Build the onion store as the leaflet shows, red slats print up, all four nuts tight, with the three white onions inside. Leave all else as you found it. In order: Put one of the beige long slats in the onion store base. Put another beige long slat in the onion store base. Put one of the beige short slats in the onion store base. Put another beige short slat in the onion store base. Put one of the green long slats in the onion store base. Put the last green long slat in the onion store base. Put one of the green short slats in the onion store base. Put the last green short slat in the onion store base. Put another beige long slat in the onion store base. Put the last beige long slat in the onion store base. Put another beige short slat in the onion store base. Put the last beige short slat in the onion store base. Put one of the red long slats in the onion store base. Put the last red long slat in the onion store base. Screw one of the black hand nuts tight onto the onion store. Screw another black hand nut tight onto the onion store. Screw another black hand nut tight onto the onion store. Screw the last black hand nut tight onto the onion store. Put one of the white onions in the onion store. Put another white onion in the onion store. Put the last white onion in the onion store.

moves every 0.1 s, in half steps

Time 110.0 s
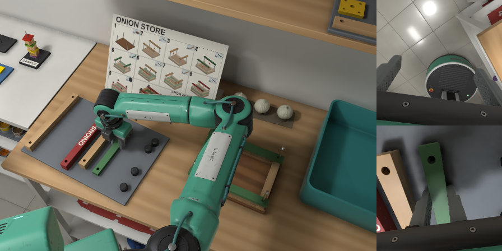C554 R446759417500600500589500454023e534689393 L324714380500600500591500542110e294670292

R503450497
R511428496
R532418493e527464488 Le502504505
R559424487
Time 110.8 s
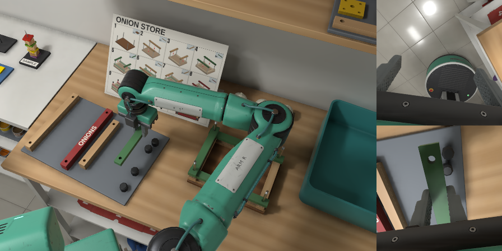C554 R470734413499600501589501455023e555680382 L324714379500600500591500542110e294670292

R604464479
R605468477
R607474478500498500500
R607476478
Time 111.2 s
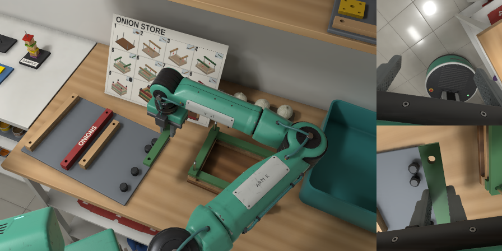C554 R492728409498600501590502456023e572681366 L324714379500600500591500542110e294670292

R608482479
R607484478499500502500
R607488476
R609492477500498500500
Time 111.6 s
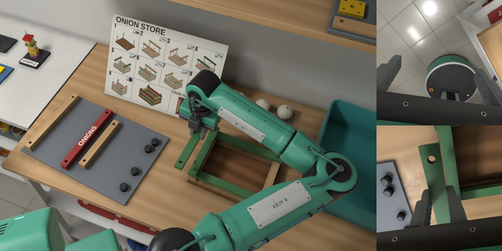C554 R515726404497600501590503456023e586683348 L324714380500600500591500542110e294670292

R608494479e539516414
R608496479502498501500e533520414
R607498478e527522416
R607498476e520520423
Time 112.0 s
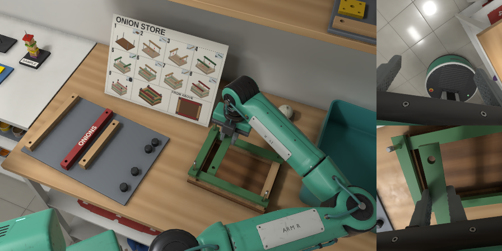C554 R535725401497600502590504458023e593687328 L324714380500600500591500542110e294671292

R607498476500500500500
R607500478
R604502479500498500500
R597502480
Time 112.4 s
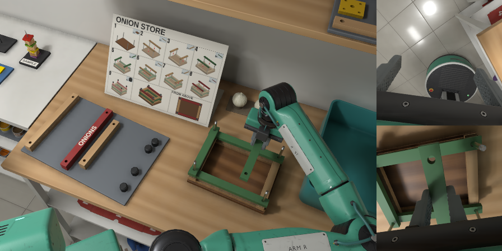C554 R561726396496600502591505458023e597690313 L324714379500600500591500542110e294670292

R578506483e504512458
R554510487
R530508492500500500500
hold
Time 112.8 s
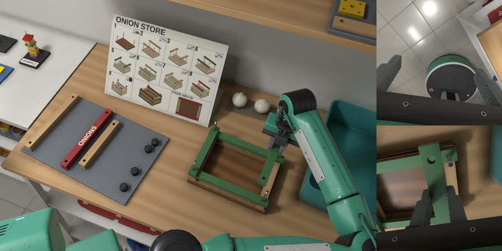C554 R571728394496600502591504459023e597692306 L324714380500600500591500542110e294670292

R502498496
R499498497
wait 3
R497496497
hold
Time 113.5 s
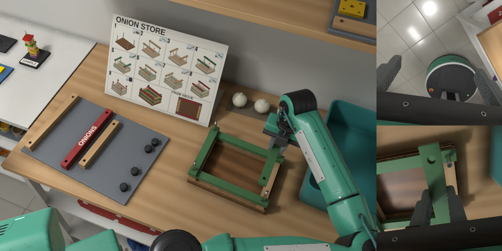C554 R571728394496600502591504458023e597692306 L324714380500600500591500542110e294670292

hold
hold
R502498490
R506500483
R510502474
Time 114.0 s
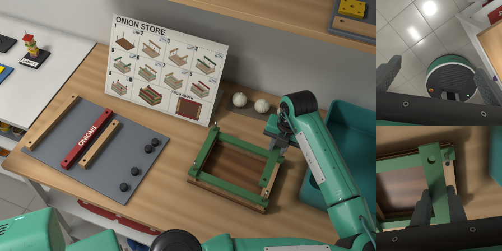C554 R572728393496600502591504458023e597692304 L324714380500600500591500542110e294670292

R511502470
R510500474
R506500483
R502504492
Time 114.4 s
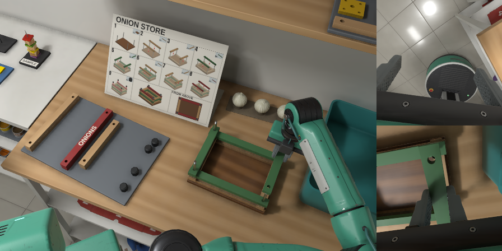C554 R574729388496600502591505458023e597692299 L324714379500600500591500542110e294670292

R500508496
R499512497
R499514497e500508500
R499514497497500503500
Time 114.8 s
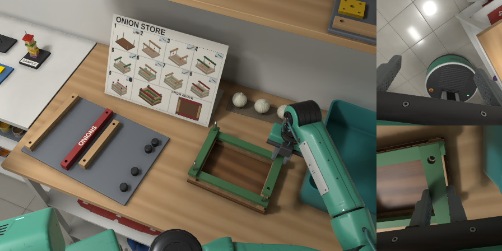C554 R574732388496600502591504458023e597693299 L324714380500600500591500542110e294670292

R501512498494500504500
R501514498495500502500
R500518496
R499516497502500495500
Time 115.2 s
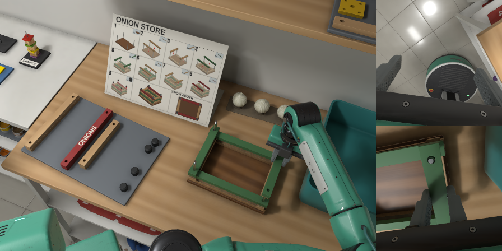C554 R574736388494600498591504458023e597693300 L324714380500600500591500542110e294671292

R497510497505500489500
R497504497504500491500
hold
hold
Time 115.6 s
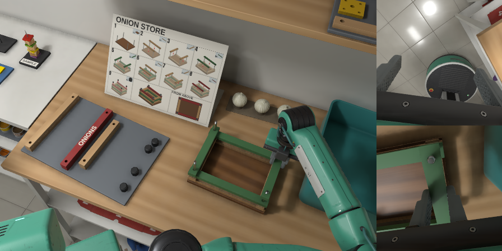C554 R574738388500600500591501458023e597692299 L324714380500600500591500542110e294671292

hold
R499512497
R499526497
R499538497e500504500
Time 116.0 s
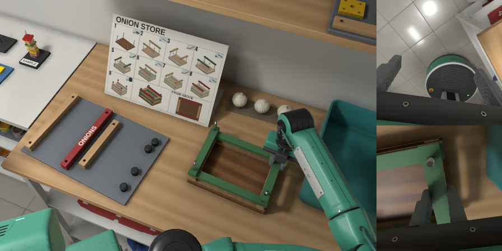C554 R574742388499600500591501458023e597692298 L324714380500600500591500542110e294671292

R499542497e499506502
R499534497
R499520497
hold
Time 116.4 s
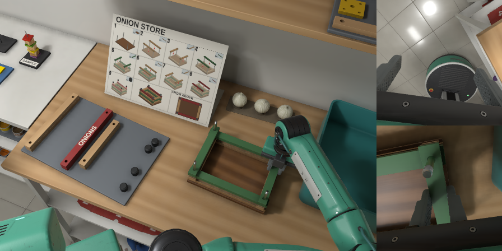C554 R574748388499600500591501458023e597693298 L324714380500600500591500542110e294670292

hold
R498498499
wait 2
R499498497
R499498497500500500513
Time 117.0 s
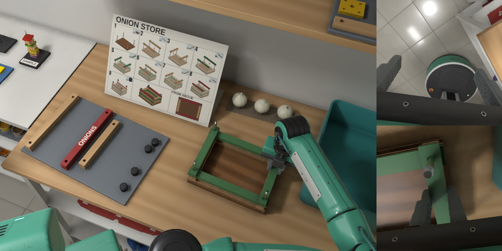C554 R574748388500600500591501459023e597693298 L324714380500600500591500542110e294670292

hold
hold
hold
R499488497
R499472497
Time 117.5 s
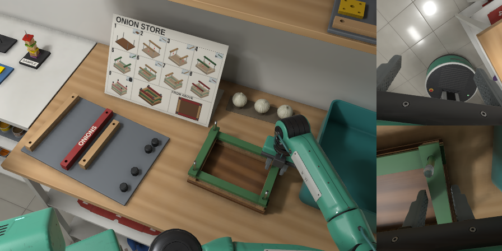C554 R574747388499600500591501459036e597692298 L324714380500600500591500542110e294670292

R496452498
R491434500e500504515
R473432507
R443446520
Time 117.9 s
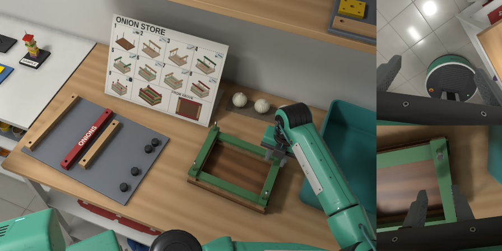C554 R570735389499600501591501458036e597693301 L324714379500600500591500542110e294671292

R416468530
R400486536
R395496538500502500500
R393498537500502500500
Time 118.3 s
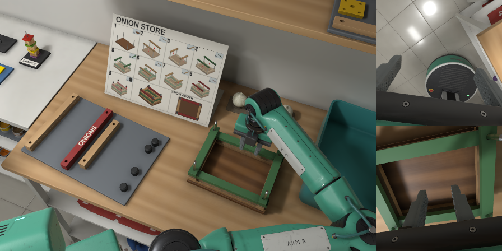C554 R549732398500600500591500458036e596689316 L324714380500600500591500542110e294671292

R393498537
R393498537
R392498539
R392498539500502500500
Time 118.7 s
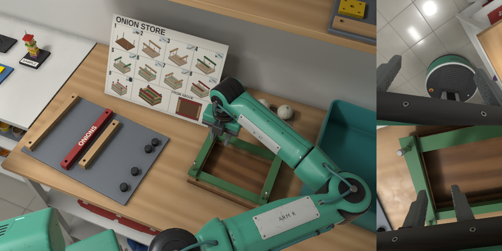C554 R530732405500600500591500458036e591686336 L324714380500600500591500542110e294671292

R392498539
R393500537
R393502537e440484598 Le501504503
R393502537e435482594
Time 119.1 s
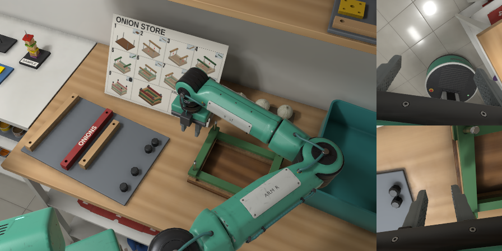C554 R507733413500600500590500457036e580683357 L324714380500600500591500542110e294671292

R394502540e427482592
R392504539502502501500
R392506539
R395506538
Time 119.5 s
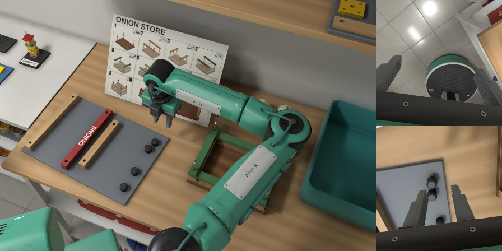C554 R482734423500600500590500456036e564680375 L324714380500600500591500542110e294671292

R395508538
R392508539
R392508539e397496563
R395508538e393494557
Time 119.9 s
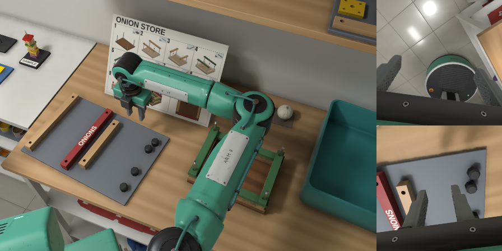C554 R462736431500600500590500456036e545679388 L324714380500600500591500542110e294671292

R395510538502502501500e392500549
R395512538e391504542
R395514538
R394512540
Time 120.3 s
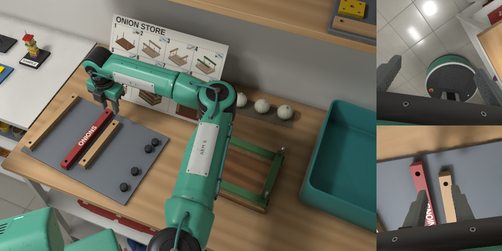C554 R437739440500600500589500455036e522679397 L324714380500600500591500542110e294671292

R394512540
R397514539502502501500
R397514539
R396514540
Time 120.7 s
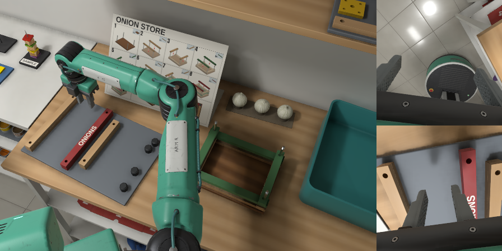C554 R415742449500600500589500454036e497682400 L324714379500600500591500542110e294671292

R399516538
R407518535
R428520529
R454524519
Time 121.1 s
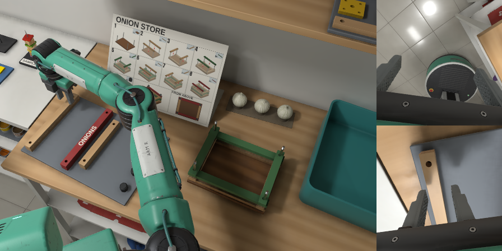C554 R397747455500600500589500454036e471685397 L323714379500600500591500542110e294671292

R481520509
R497508503
hold
hold
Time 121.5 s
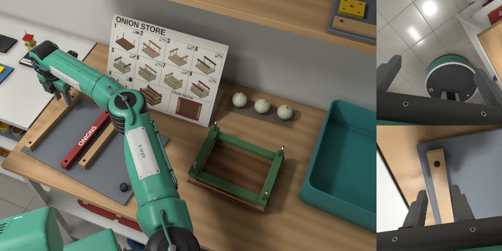C554 R395749456500600500589500454036e465687395 L324714379500600500591500542110e294671292

hold
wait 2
R507498499500502500500
hold
R505498498500500500500
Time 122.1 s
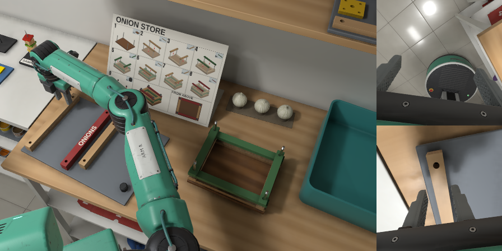C554 R395749456500600500589500454036e466687395 L324714379500600500591500542110e294671292

hold
hold
R501506489
R498514481
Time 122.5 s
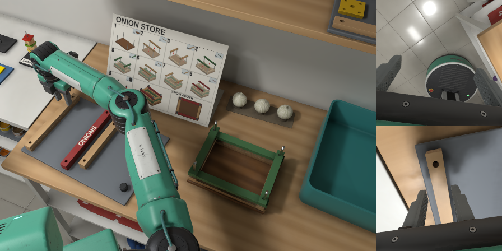C554 R395750455500600500589500454036e466687395 L324714379500600500591500542110e294671292

R497522479
R498524481
R500524487
R501520494
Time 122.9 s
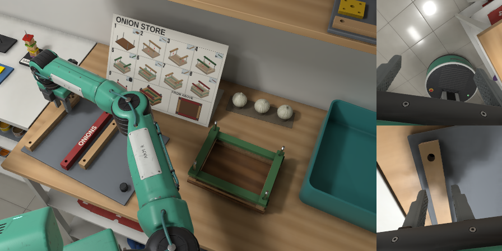C554 R394755452500600500589500454036e468690396 L324714379500600500591500542110e294671292

R503512497
hold
hold
hold
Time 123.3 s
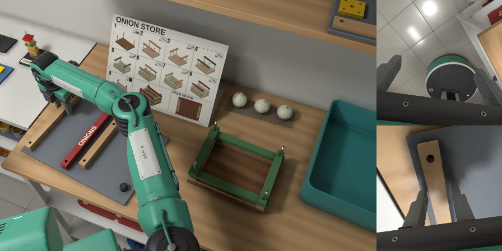C554 R394756452500600500589500454036e468691395 L324714379500600500591500542110e294671292

R503496499500500500464
hold
hold
hold
R502490496
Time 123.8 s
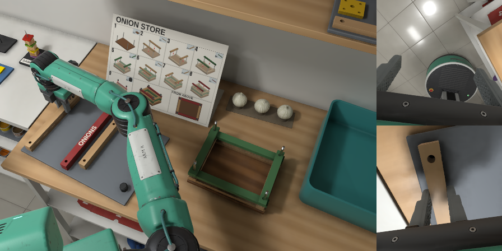C554 R394756453500600500589500454023e467691395 L324714379500600500591500542110e294671292

R503474497
R512454492500496500500
R528440486500490500500
R551438475500482500500
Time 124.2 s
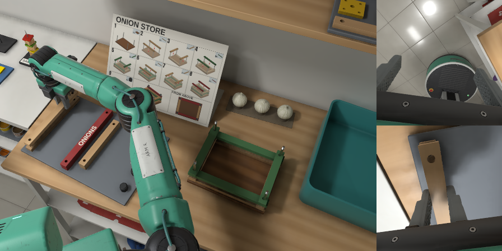C554 R396748451500600501590500457023e472686397 L323714379500600500591500542110e294671292

R577448462500474500500
R593458455500470500500
R599464451498466499500
R598466450498464499500
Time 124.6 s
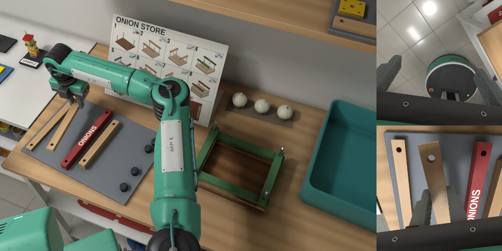C554 R413739443500600502597500477023e496681400 L324714379500600500591500542110e294671292

R598468450498464499500
R600470449498466499500e605484486
R600472449498464499500e601482480
R600472449498464499500e599488475
